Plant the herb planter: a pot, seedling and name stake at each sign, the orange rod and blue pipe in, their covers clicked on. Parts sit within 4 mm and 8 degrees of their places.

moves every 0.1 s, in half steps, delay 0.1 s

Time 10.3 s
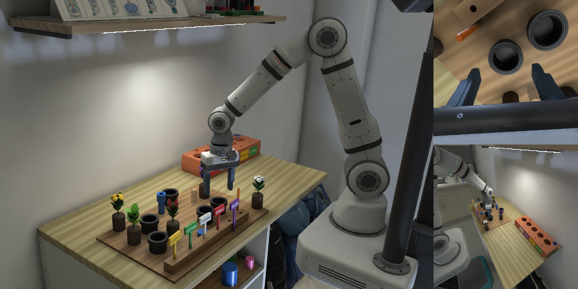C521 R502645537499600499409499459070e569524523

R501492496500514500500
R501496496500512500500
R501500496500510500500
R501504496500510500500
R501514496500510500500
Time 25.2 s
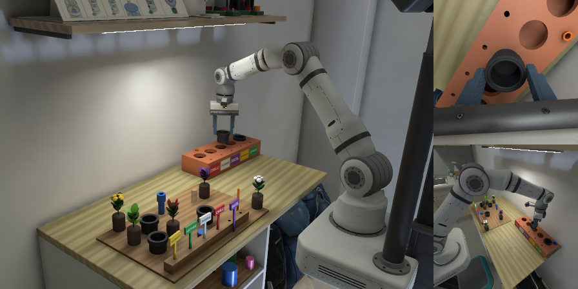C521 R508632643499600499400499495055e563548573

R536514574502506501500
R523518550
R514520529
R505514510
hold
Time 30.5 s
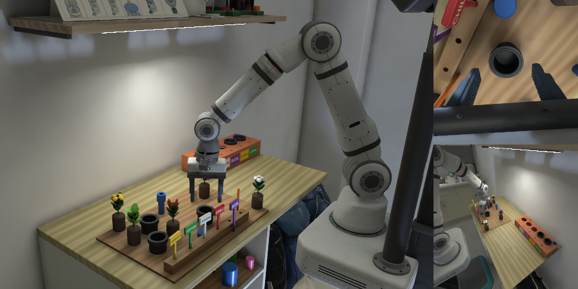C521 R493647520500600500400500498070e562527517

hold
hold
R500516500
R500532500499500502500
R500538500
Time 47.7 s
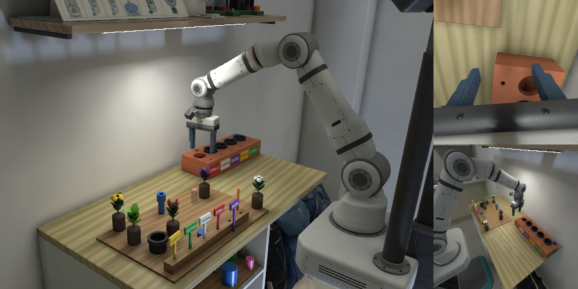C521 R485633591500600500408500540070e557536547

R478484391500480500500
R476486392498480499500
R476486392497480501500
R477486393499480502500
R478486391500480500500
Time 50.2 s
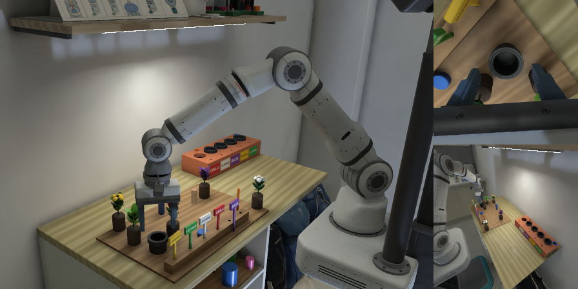C521 R462647481499600499404499473070e541542500

hold
hold
R499516502
R499532502
R500538500501500498500
R500530500
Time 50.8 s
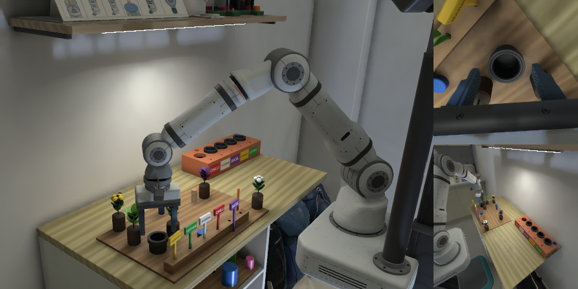C521 R462650482499600499404499473070e540544500

R500518500
hold
hold
R500498500500500500481
hold
hold
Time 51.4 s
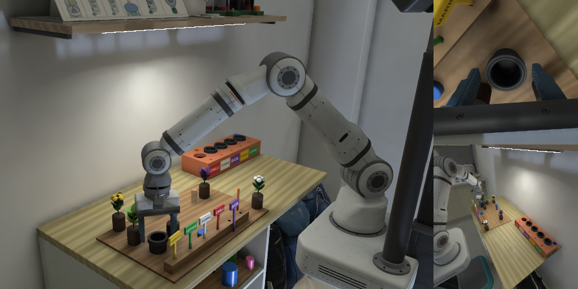C521 R462655482500600500404500473070e538546500

hold
hold
hold
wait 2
R501478498
R500452500
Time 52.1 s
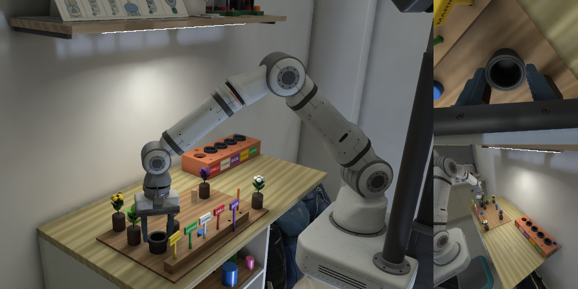C521 R462655482500600500404500473055e538545500

R500420500
R500402500
R499400502
R502412507
R503430520
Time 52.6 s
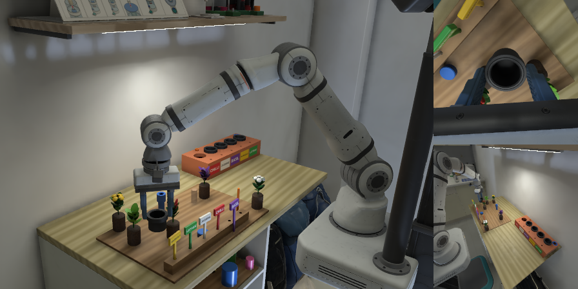C521 R462633482500600500404500473055e546538502

R505444536500502500500
R509456559500504500500
R514464580500506500500
R515474598500506500500
R517482610500506500500
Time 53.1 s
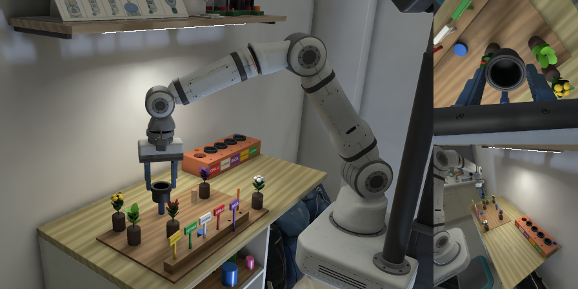C521 R465620496500600499403499476055e553533509

R518492614501506498500
R517496616501506498500
R519504617502506501500
R520506615502506501500
R520508615502506501500
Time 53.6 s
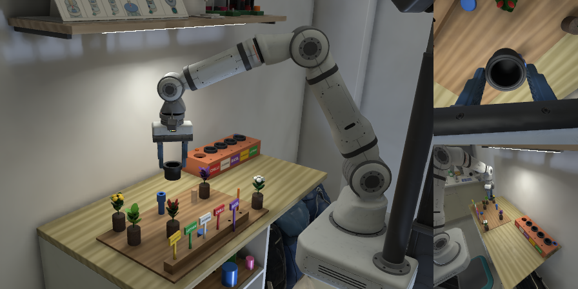C521 R469619523500600499402500481055e556530519

R518512614501506498500
R518516614501508498500
R520516615500508500500
R520516615502506501500
R518516614502506501500
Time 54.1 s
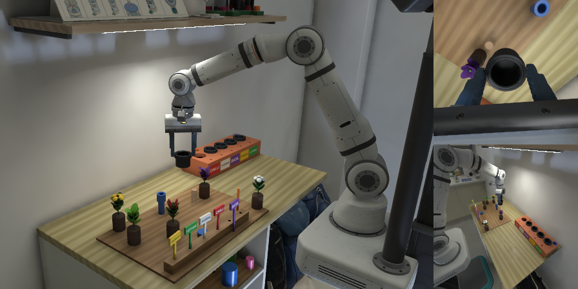C521 R474622553500600499401500487055e557531530

R519518612502506501500
R519518612500506500500
R520518615500506500500
R518520614500508500500
R519522612503508499500
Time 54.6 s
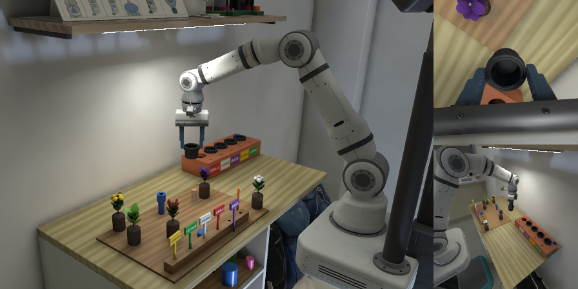C521 R479627586500600499400500493055e554537546

R519524610503506499500
R518526603502506501500
R516526592
R511524566500502500500
R506522539500502500500
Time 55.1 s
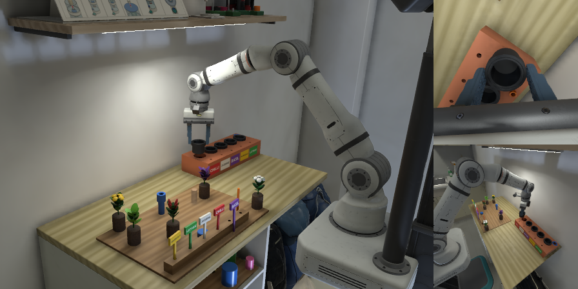C521 R483634613500600500400500498055e552546560

R502514516
hold
R500498500
hold
R500502500
R501508498
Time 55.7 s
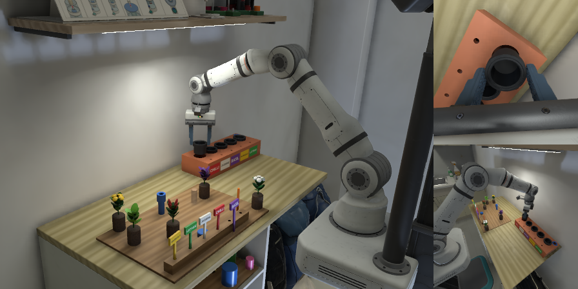C521 R483636616500600500400500499055e551547561

R501516498503500499500
R500518500
R500518500500500500500
R502522501
R502526501
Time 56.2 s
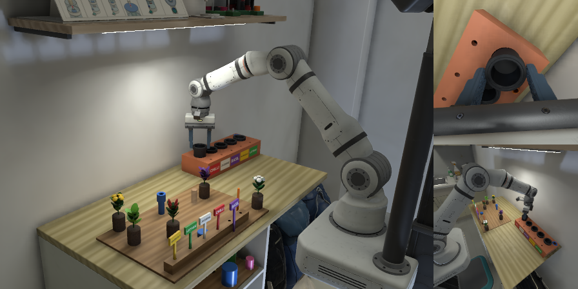C521 R483640616500600500400500499055e550548562

R500528500
R500528500500500500511
R501518498
hold
hold
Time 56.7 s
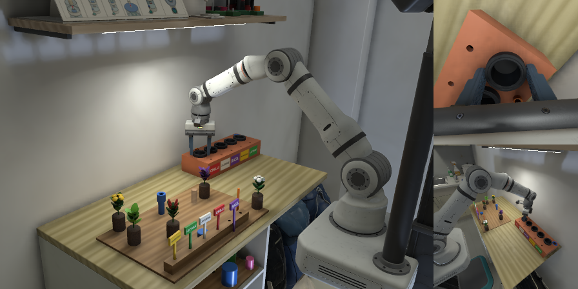C521 R483647616500600500400500499062e549550563

hold
hold
R499488497
R497476490
R491468473
R487468452500498500489
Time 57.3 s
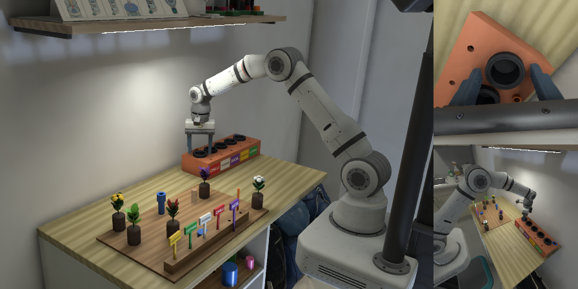C521 R483643615500600500400500499066e550548561

R479468427
R474470408500498500500
R469474398500496500500
R468480395
R468482395
